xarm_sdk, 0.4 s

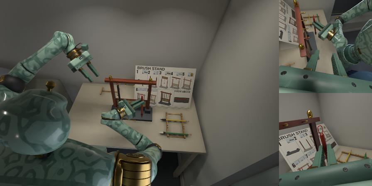R 503 -244 230, 61 -80 0, -79 -61 4, 10. L 518 5 390, -27 -59 -76, -91 42 -1, 36. Base. Camera -23 -257 893, 67 3 -74, 6 -100 2
right.set_servo_cartesian([502.6, -243.9, 230.4, 92.9, -87.4, 34.4])
right.set_gripper_position(77)
left.set_servo_cartesian([518.3, 4.6, 390.5, -179.5, -40.1, -115.3])
left.set_gripper_position(277)
base.move(0.0, 0.0, 0.0)

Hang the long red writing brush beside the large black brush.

right.set_servo_cartesian([511.7, -155.7, 251.7, 96.5, -88.9, 41.3])
right.set_gripper_position(0)
left.set_servo_cartesian([518.1, 4.3, 390.5, -179.5, -40.1, -115.3])
